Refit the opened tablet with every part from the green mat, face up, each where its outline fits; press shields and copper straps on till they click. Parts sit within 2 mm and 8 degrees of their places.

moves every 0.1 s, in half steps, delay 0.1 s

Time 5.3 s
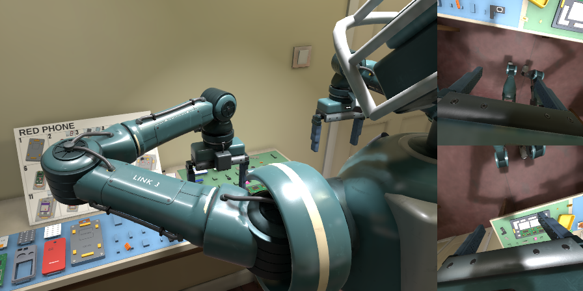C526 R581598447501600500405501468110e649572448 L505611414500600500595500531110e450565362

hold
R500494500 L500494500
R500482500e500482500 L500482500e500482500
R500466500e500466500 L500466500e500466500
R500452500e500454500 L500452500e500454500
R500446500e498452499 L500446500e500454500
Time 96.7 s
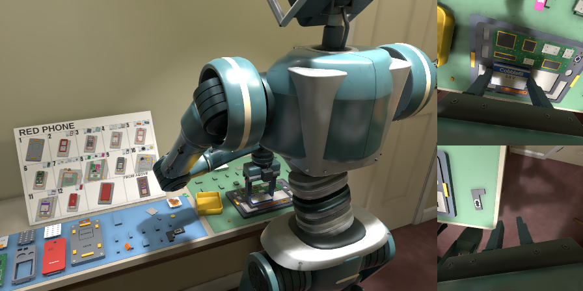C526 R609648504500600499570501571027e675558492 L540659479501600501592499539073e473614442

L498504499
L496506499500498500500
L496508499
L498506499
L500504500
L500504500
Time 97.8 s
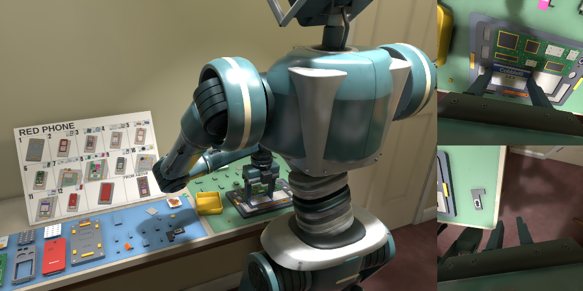C526 R609648504500600499570501571027e675558492 L539661479501600501592499540077e473614441

L499492502
L497478503
L483472514
L458476529504500501500
L436484545507498504534
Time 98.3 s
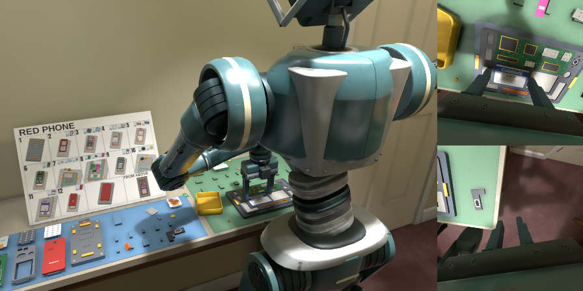C526 R609648504500600499570501571027e675558492 L535656482500600502592499540076e470612442

L423488554511498505500e454468499
L419492559513498506500
L417494560513498506500
L417496560513498506500
L417496560513498506500
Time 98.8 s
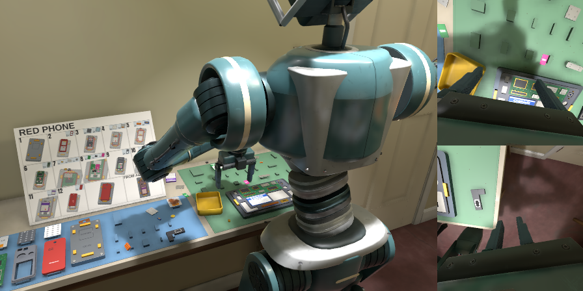C526 R609648504500600499570501571027e675558492 L514655497495599512591499541110e460605441

L417498559513498506500
L417498560515498507500
L417500560515498507500e474476496
L417500560513498506500
L417500560513498506500
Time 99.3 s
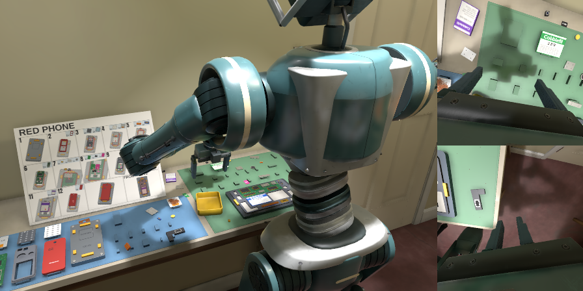C526 R609648504500600499570501571027e675558492 L493655513490597523590499543110e453599439

L419500561515498507500
L419502559515498507500
L417506560513498506500
L422508558511498505500
L430510552509498505500
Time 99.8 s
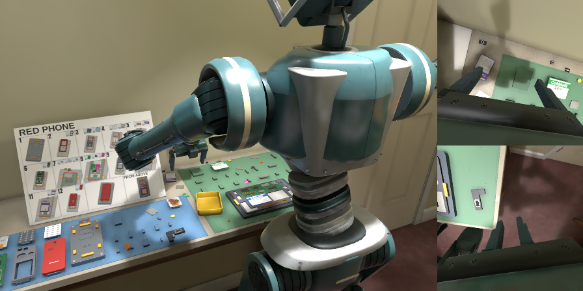C526 R609648504500600499570501571027e675558492 L472657529484593533590499544110e452596441

L445512542
L463514531504500501500e505492516
L482512518
L494506506
hold
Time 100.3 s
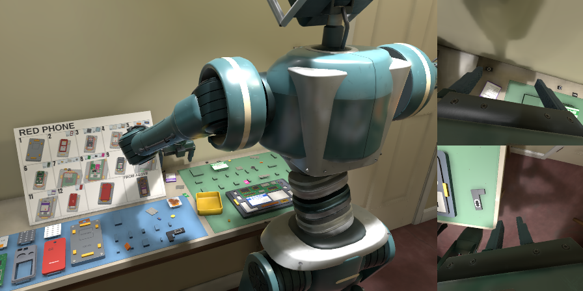C526 R609648504500600499570501571027e675558492 L463660536483592536590499544110e453595444

hold
hold
L496506501500504500500
L489512501500506500500
L489518503500506500500
L490520505500504500500
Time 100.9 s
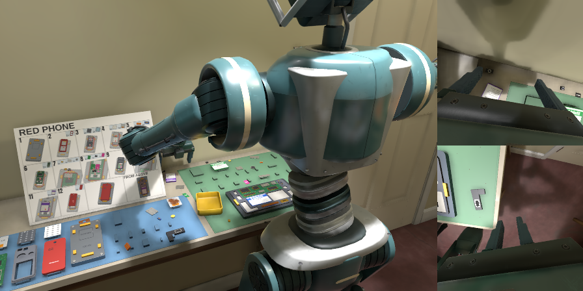C526 R609648504500600499570501571027e675558492 L462662536484592536591499541110e453595444

L496520507
L496518507
hold
L498504501
L499502502
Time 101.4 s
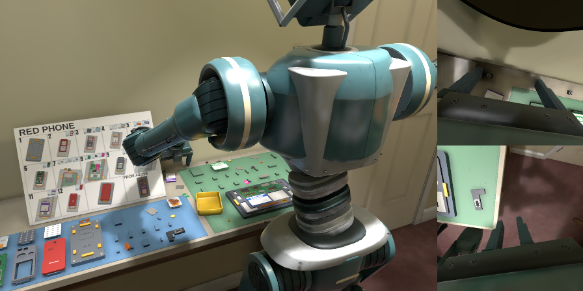C526 R609648504500600499570501571027e675558492 L461665537485592536591499541110e455596445

L499502502500500500460
L502500501500500500460
L500498500500500500460
L500498500500500500460
L500500500500500500460
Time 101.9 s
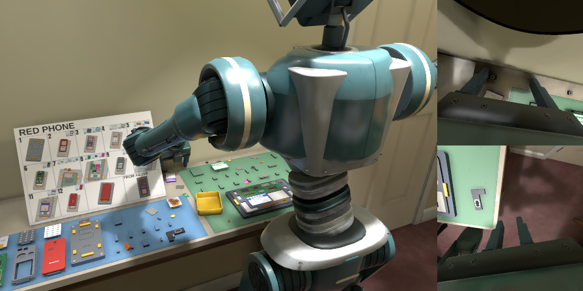C526 R609648504500600499570501571027e675558492 L461666537485592536591499541078e455596445

L500500500500500500460
L500500500500500500460
L500500500500500500460
L500500500500500500460
L500500500500500500460
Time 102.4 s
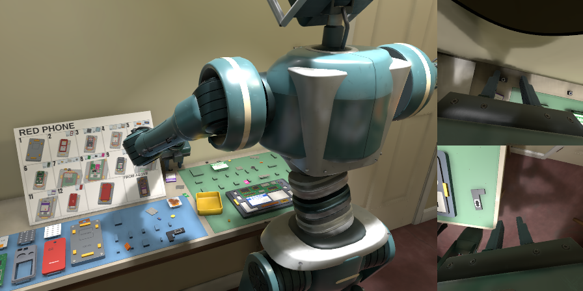C526 R609648504500600499570501571027e675558492 L461666537485592536591499541033e455596445

L500500500500500500467
hold
hold
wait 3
L502488499
L508476494500504500500
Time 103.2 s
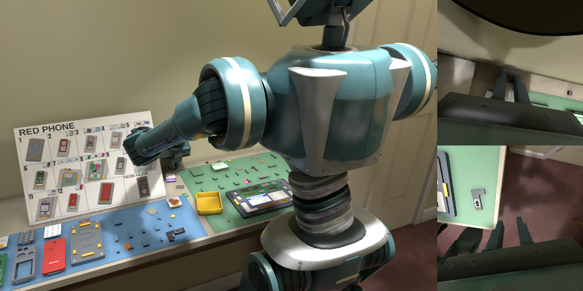C526 R609648504500600499570501571027e675558492 L461665537485592536591499541016e455596445

L529472480500522500500
L556478461500544500500
L578484444498560499500
L586486438498568499500
L591490436498572499500e472486462
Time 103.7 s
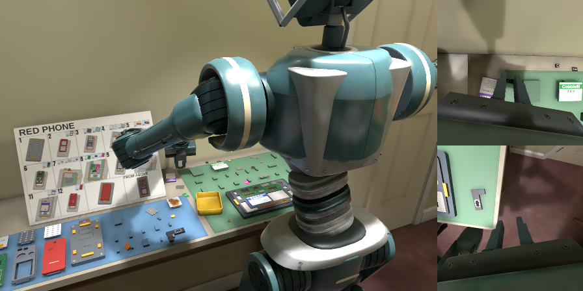C526 R609648504500600499570501571027e675558492 L473659529497592540600499509016e447594436

L591494434500572500500e476484470
L591494434500570500500
L590496431498570499500
L590496431498572499500
L590496431501572498500
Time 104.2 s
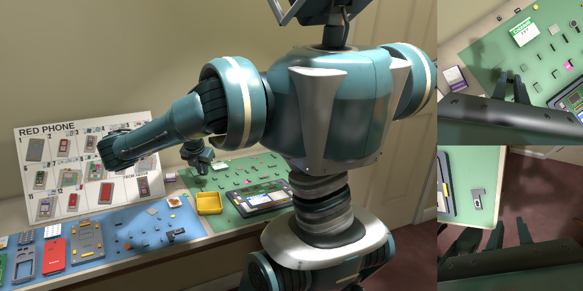C526 R609648504500600499570501571027e674558492 L496657511521592534585500447016e443592430

L589500429501572498500
L584504429498568499500
L575506439498554499500
L563508450500536500500
L544512465500518500500
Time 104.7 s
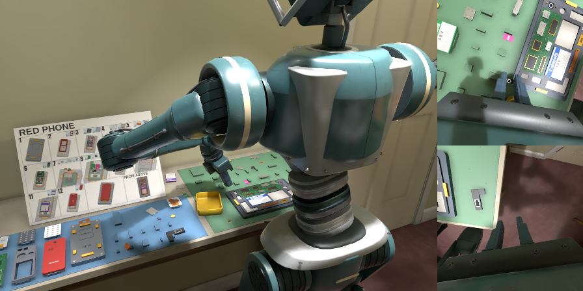C526 R609648504500600499570501571027e674558492 L517657494537591518543500410016e444593431

L525514480
hold
L503504497
hold
hold
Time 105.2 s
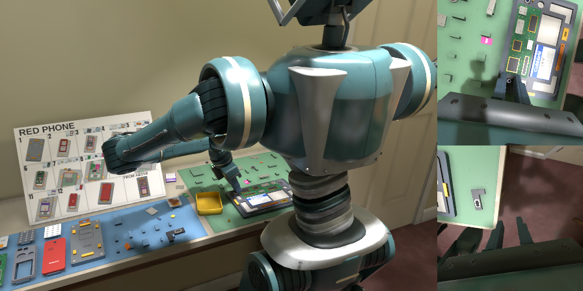C526 R609648504500600499570501571027e674558492 L522659490538591516539500408016e445595431

L499504502
L499506502
L500506500
L500506500
hold
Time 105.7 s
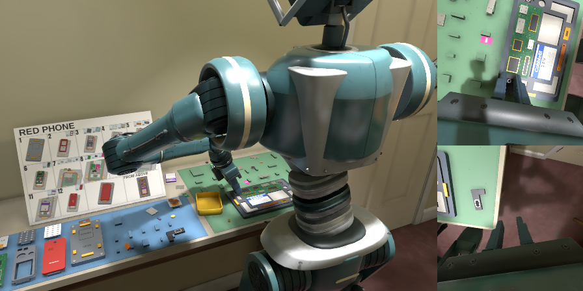C526 R609648504500600499570501571027e674558492 L522660490538591516539500408016e446595431

L500504500
hold
hold
L500502500500500500514
L500502500500500500503
L498498499
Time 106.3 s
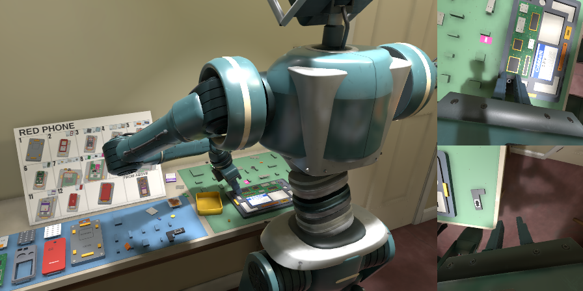C526 R609648504500600499570501571027e674558492 L522660491538591516539500408023e446595431

L498486499
L494474494e487482500
L475470473497500503500
L452476450495500509508
L437484433493500515500
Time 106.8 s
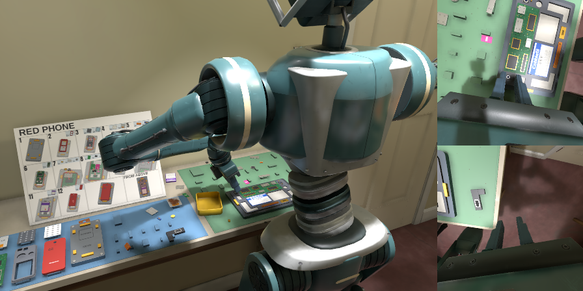C526 R609648504500600499570501571027e675558492 L518656487536592515539500408019e441590427

L427490423490500518500
L424492420489498522500
L422496420489498522500
L422498420489498522500
L422500420489500522500
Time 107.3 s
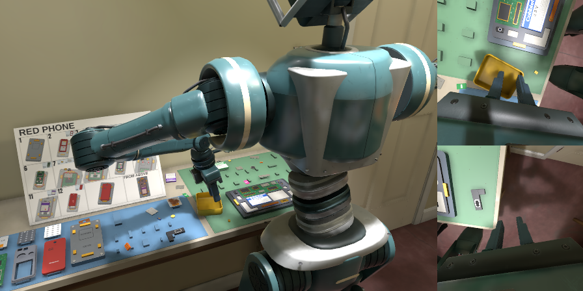C526 R609648504500600499570501571027e675558492 L498653467519598508540500408027e433581410

L424504420489500522500
L425508423491498522500
L432512429493498517500
L441514438495500511500
L460518459496500505500
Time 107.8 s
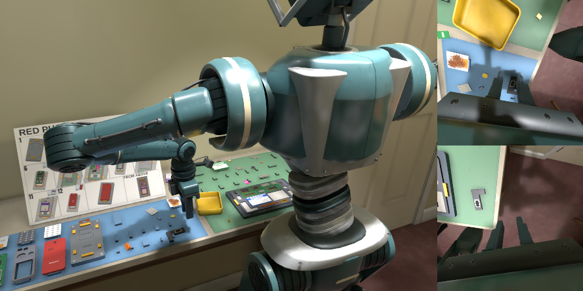C526 R609648504500600499570501571027e675558492 L479655448501600501541500409027e430571393

L476518476
L488512490
L497504497
hold
hold
L500516500
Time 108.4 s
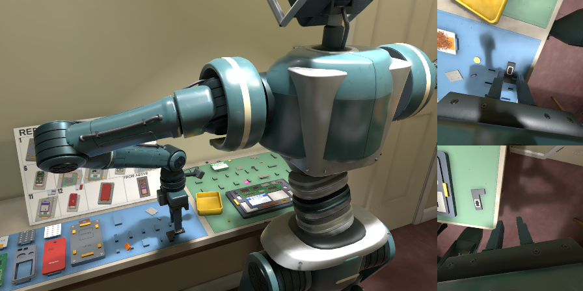C526 R609648504500600499570501571027e675558492 L474658443500600500540500409027e430569391

L500530500
L500532500
L501522502
L499512502
L500506500
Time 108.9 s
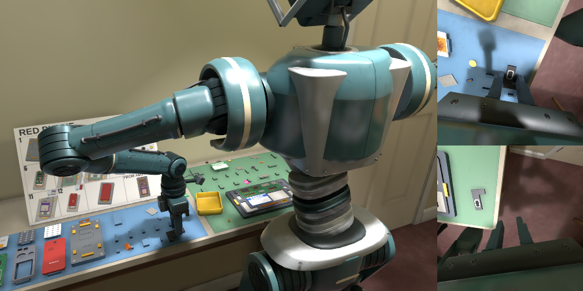C526 R609648504500600499570501571027e675558492 L474664443500600500540500409027e431572393

hold
hold
L500500500500500500473
hold
hold
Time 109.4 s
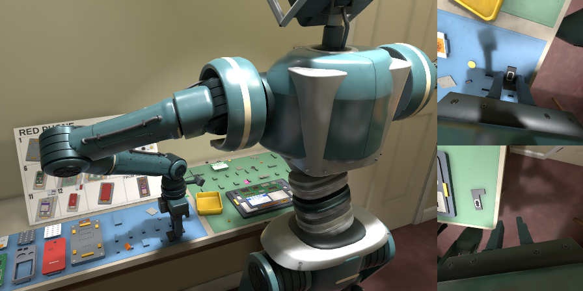C526 R609648504500600499570501571027e675558492 L474665443500600500540500409019e431573393

hold
hold
hold
L502486501
L508474502500496500500
L531470516500480500500
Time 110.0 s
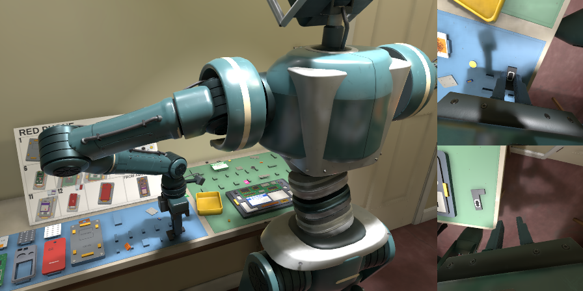C526 R609648504500600499570501571027e675558492 L475662444500600500541500409017e431572392

L556476530500460500500e502528549
L575482542500444500500e508548571
L582486546499434502500e518564579
L586488547498430499500e529572582
L588492548500430500500e538572583
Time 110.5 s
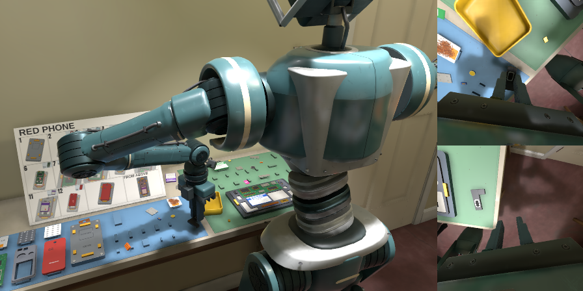C526 R609648504500600499570501571027e675558492 L494657453500600500580500440017e434585409

L587496550500430500500
L587496550500430500500
L587498550502430501500
L586502547502428501500
L579508543502428499500
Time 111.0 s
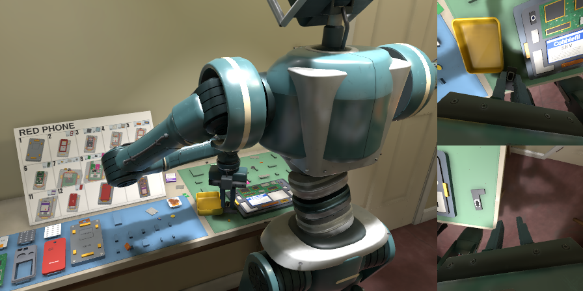C526 R609648504500600499570501571027e675558492 L517656466500600500600500500017e450603428

L566512537502432499500
L544514526502448499500
L527514514502466501500
L511510505502484501500
hold
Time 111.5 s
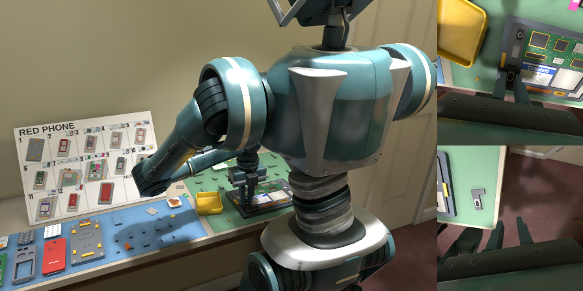C526 R609648504500600499570501571027e675558492 L528659471500600501592499540017e462612433

hold
hold
L498502499498500499500
L496506499
L496506499
L498506499
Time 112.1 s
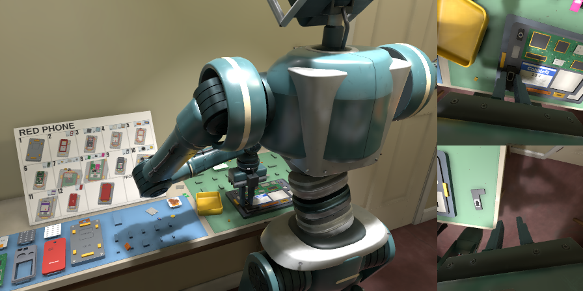C526 R609648504500600499570501571027e675558492 L528660471501600500592499540017e462612432

hold
L500504500
hold
hold
hold
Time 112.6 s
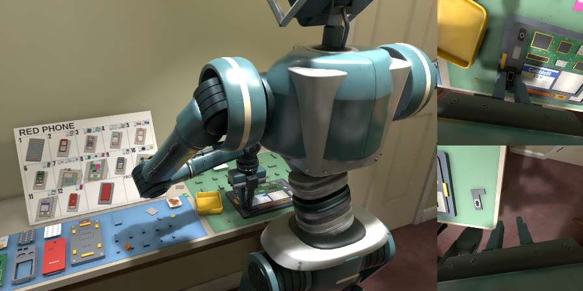C526 R609648504500600499570501571027e675558492 L527661471501600500592499540017e462612432

L500500500500498500514
L500500500500498500503
L500492500
L498478499
L480470490e478484496
L451474475500498500500e454474471
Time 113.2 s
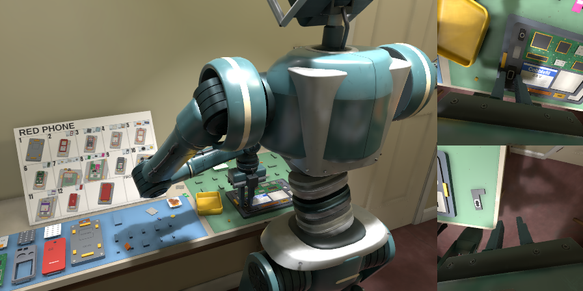C526 R609648504500600499570501571027e675558492 L527658471501600500591499541020e460611432

L428482463500496500500e439466446
L415488455500494500500e434460430
L411492454500492500500
L410494454498492499500
L408494453498492501500
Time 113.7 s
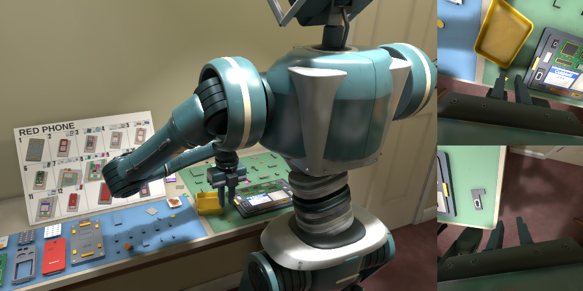C526 R609648504500600499570501571027e675558492 L507654461501600501589499545020e443599413

L408496453499492502500
L408498453500490500500
L410498454500490500500
L408498453498492499500
L408498453500492500500
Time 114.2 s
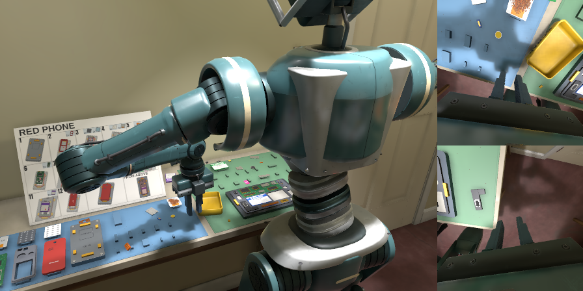C526 R609648504500600499570501571027e675558492 L482654449500600500586500551020e433578391

L408502453500492500500
L408504453499492502500
L407504455499490502500
L407506455500490500500
L411508456500492500500
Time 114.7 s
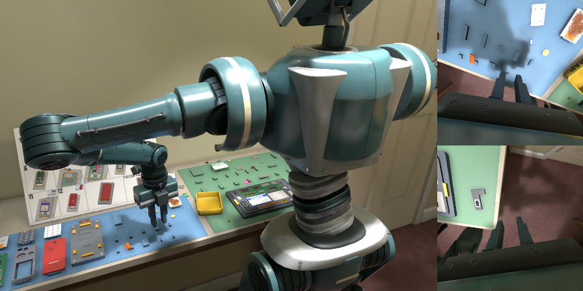C526 R609648504500600499570501571027e675558492 L458654437500600500582500558020e432556378

L420512461
L437514468499498502500
L458518479
L479514487
L491508495
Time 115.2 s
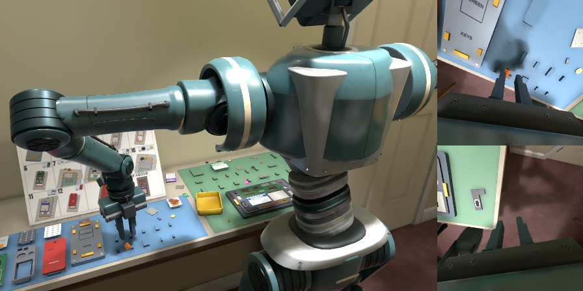C526 R609648504500600499570501571027e675558492 L441658429499600499580501560020e433550375

hold
hold
hold
L498496506505516504511
L493494510513536506500
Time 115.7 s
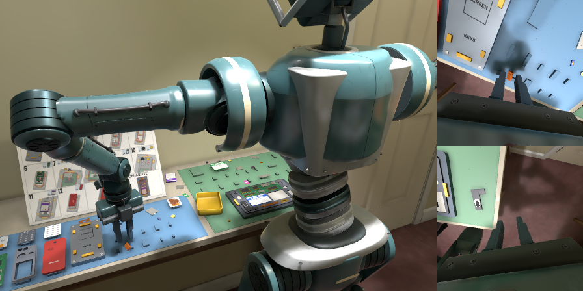C526 R609648504500600499570501571027e675558492 L440659429499600501582501557022e433550375

L487494515519552508500
L483494520522558509500
L481494521525562508500
L480496517524562505500
L483498507520554502500
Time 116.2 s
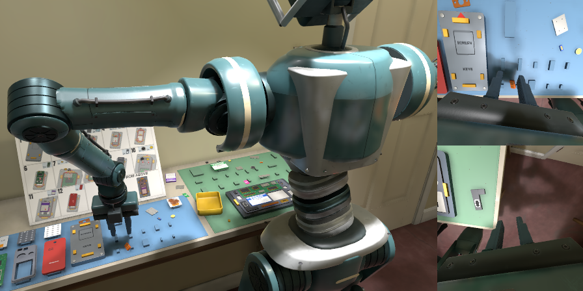C526 R609648504500600499570501571027e675558492 L436657434499598521600500508031e434544374

L488500498518544501500
L492500493517540499500
L495500490515538498500
L497500489513534500500
L500502487511532497500
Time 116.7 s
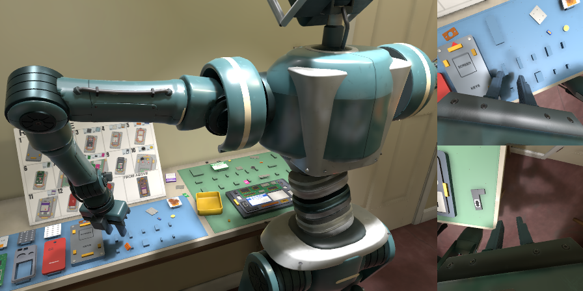C526 R609648504500600499570501571027e675558492 L435658432510594534596499473031e435541374

L502502486511532497500e511518470
L508504486514538494500e512526468
L513506483516546490500e507528477
L514506481518552489500e503528489
L516504482519558485500e494526505
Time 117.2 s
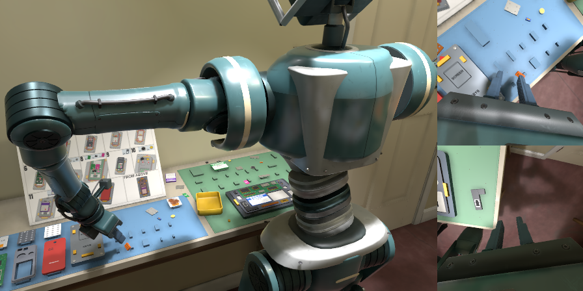C526 R609648504500600499570501571027e674558492 L436658428530587538580499440031e437547368

L516504482517556484500e490530514
L512502487512542489500
L511506491506526494500
L506502495503512497500
hold
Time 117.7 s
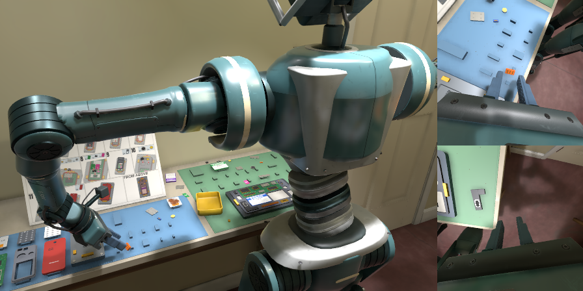C526 R609648504500600499570501571027e674558492 L439659425550580533556499417031e435552371

L500500500
hold
L503506503
L508516507497500503500
L512524510
L512522510
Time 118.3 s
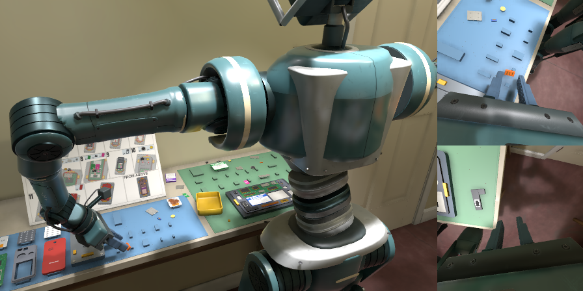C526 R609648504500600499570501571027e674558492 L441662426549581532556499417031e434553372

L509516505499498502500
L506508502
hold
L499502502
L499500502500500500469
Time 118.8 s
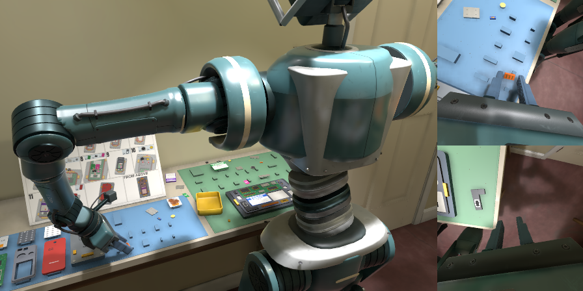C526 R609648504500600499570501571027e674558492 L442664427548581533557499418031e434554373

L500500500
hold
hold
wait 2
L500484500
L505470504
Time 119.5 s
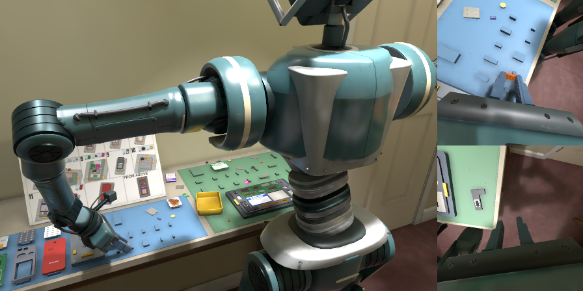C526 R609648504500600499570501571027e674558492 L442664427548581533557499418021e434553373

L524466518497502503500
L548472534496504505500
L566480545493506510500
L576488552490506514500
L581492556490506514500
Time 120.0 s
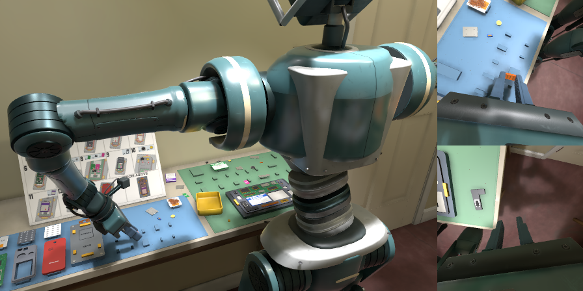C526 R609648504500600499570501571027e674558492 L453657434544585528554499416021e435551371

L583494557489506515500
L581496556489506515500
L579498555491506516500
L577500555490506518500
L577500557490506518500
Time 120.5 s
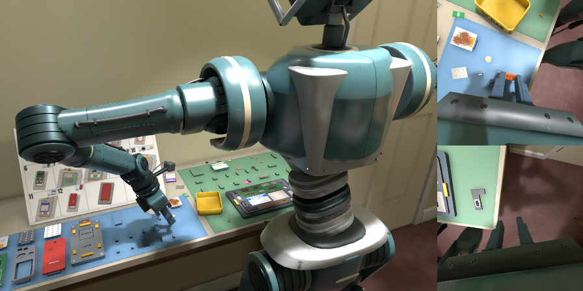C526 R609648504500600499570501571027e674558492 L474656448532593518550499413021e431562383

L577500557490506518500
L577500555490508518500e501572607
L577502555490508518500e511570621
L575502554490506518500
L575504554490506518500
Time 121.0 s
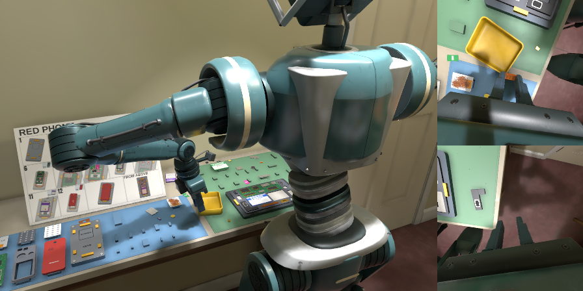C526 R609648504500600499570501571027e675558492 L495655463517598509544500410021e433581411

L575504556492506519500
L577506557492508519500
L577508557492508519500
L570510553494506513500
L560510543497502510500
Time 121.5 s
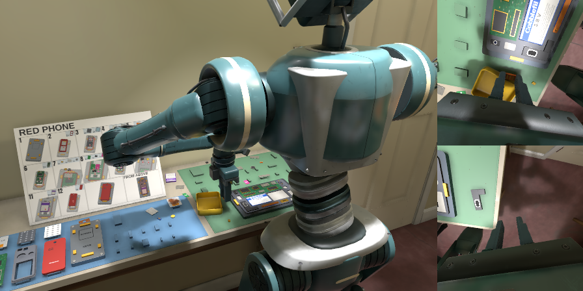C526 R609648504500600499570501571027e675558492 L515657477501600501539500408021e450593442

L539512529
L524512518
L510510507
hold
hold
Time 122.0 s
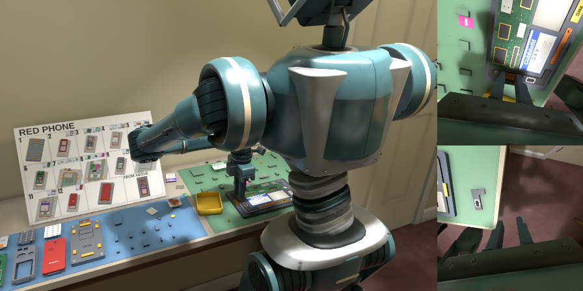C526 R609648504500600499570501571027e675558492 L523659483499600500539501408021e457596447

hold
L500502500500502500500
L500506500
L500508500
L500506500
hold
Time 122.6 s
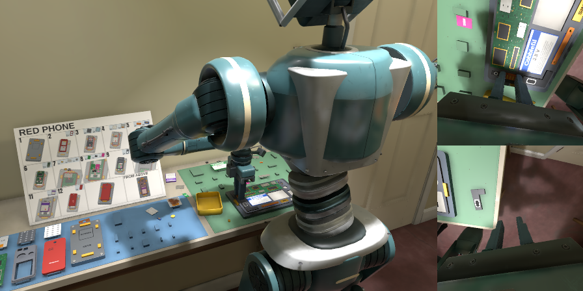C526 R609648504500600499570501571027e675558492 L523660483499600500538501408021e457596447

L500502500
hold
hold
hold
L500500500500500500514
L500500500500500500503
